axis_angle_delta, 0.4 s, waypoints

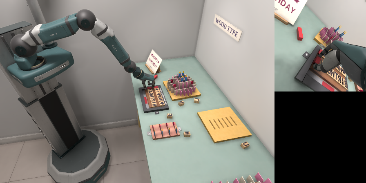R 479 491 37, 2 4 -100, 68 73 4, 17, tips 15 26 124, 15 70 125, 7 45 64. Base. Camera 1028 -271 824, -49 57 -66, 78 62 -5

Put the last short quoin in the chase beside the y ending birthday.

position: 0.0 0.0 0.6; gripper: 2.2; thumb: 0.0 -0.4 0.0; index: 0.0 0.0 0.0; middle: 0.0 0.0 0.0
base: 0.0 0.0 0.0
